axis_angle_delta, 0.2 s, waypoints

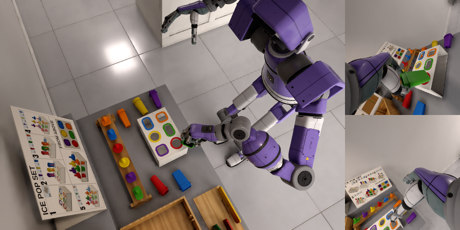R 428 -179 455, 58 45 -68, 63 -78 2, 96, tips 15 -12 123, 21 106 124, 4 106 125, -13 107 122. L 518 114 194, 42 -1 -91, -68 66 -32, 27, tips 15 -18 124, 14 -75 125, 6 -45 63, -10 -42 56. Base. Camera 788 426 1234, -23 -38 -90, -89 45 3

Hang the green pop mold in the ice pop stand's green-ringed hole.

right position: 0.0 0.0 0.0; rotation: 0.67 -0.09 0.73 0.1
left position: 0.8 -4.5 1.1; rotation: 0.56 -0.53 -0.63 17.3; gripper: 1.1; thumb: 0.2 -2.2 -0.5; index: 0.3 2.0 -0.4; middle: 0.0 0.0 -0.1; ring: 0.0 0.0 0.0
base: 0.0 0.0 0.0
